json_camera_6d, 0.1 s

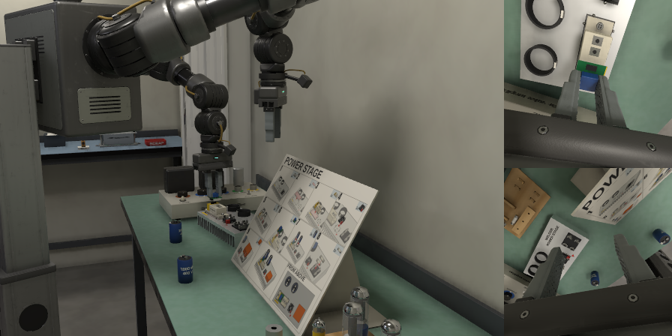R 53 -81 1326, 1 98 20, -26 19 -95, 60. L -113 73 1608, 4 99 14, -87 11 -48, 19. Base. Camera 490, -1 -98 -19
{"right": {"position": [0.053, -0.081, 1.326], "rotation": [0.966, 0.041, -0.256, -0.259, 0.192, -0.946], "gripper": 0.060}, "left": {"position": [-0.113, 0.073, 1.608], "rotation": [0.494, 0.102, -0.863, -0.868, 0.108, -0.484], "gripper": 0.019}, "base": [0.000, 0.000, 0.000]}

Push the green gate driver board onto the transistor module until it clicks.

{"right": {"position": [0.052, -0.081, 1.326], "rotation": [0.966, 0.040, -0.256, -0.259, 0.192, -0.947], "gripper": 0.060}, "left": {"position": [-0.113, 0.078, 1.609], "rotation": [0.496, 0.096, -0.863, -0.867, 0.106, -0.486], "gripper": 0.000}, "base": [0.000, 0.000, 0.000]}
